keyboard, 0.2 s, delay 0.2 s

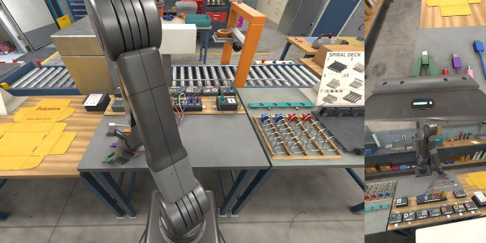R -308 584 360, -76 65 -8, -10 0 100, 17. Base. Head 0 45. Camera 1452, 0 71 71, 100 0 0

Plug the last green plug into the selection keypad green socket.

> d9 r28 w5 l1 x17
